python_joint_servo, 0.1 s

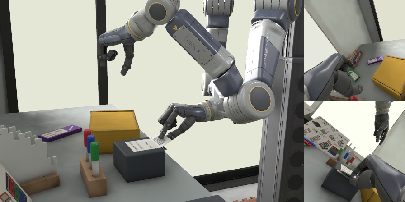R joints -70 11 -8 75 -81 -67 91, 377 177 92, 69 13 -71, 70 13 71, 0, tips 15 40 124, 16 54 126, 6 44 74, -10 40 66, -21 39 59. L joints 42 43 -39 104 63 -84 -8, 512 141 288, 10 -35 -93, -78 55 -29, 32, tips 15 -15 124, 15 -79 125, 6 -44 74, -10 -40 66, -22 -39 60. Torso joints 586. Base. Camera 614 1130 444, -20 -95 -25, -98 20 0
right.servo_j([-1.223, 0.194, -0.148, 1.316, -1.418, -1.176, 1.584])
right.gripper.move(0.000)
right.move_thumb(0.015, 0.040, 0.124)
right.move_index(0.016, 0.054, 0.126)
right.move_middle(0.006, 0.044, 0.074)
right.move_ring(-0.010, 0.040, 0.066)
right.move_little(-0.021, 0.039, 0.059)
left.servo_j([0.741, 0.756, -0.677, 1.811, 1.103, -1.468, -0.144])
left.gripper.move(0.032)
left.move_thumb(0.015, -0.015, 0.124)
left.move_index(0.015, -0.079, 0.125)
left.move_middle(0.006, -0.044, 0.074)
left.move_ring(-0.010, -0.040, 0.066)
left.move_little(-0.022, -0.039, 0.060)
torso.move(0.586)
base.move(0.000, 0.000, 0.000)

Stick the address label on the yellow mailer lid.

right.servo_j([-1.223, 0.195, -0.148, 1.327, -1.412, -1.177, 1.570])
right.move_thumb(0.016, 0.044, 0.123)
right.move_index(0.017, 0.048, 0.124)
right.move_middle(0.006, 0.044, 0.071)
right.move_ring(-0.010, 0.040, 0.063)
right.move_little(-0.020, 0.039, 0.056)
left.servo_j([0.742, 0.756, -0.677, 1.813, 1.103, -1.468, -0.143])
left.gripper.move(0.031)
left.move_thumb(0.015, -0.014, 0.125)
left.move_index(0.015, -0.078, 0.125)
left.move_little(-0.021, -0.039, 0.060)
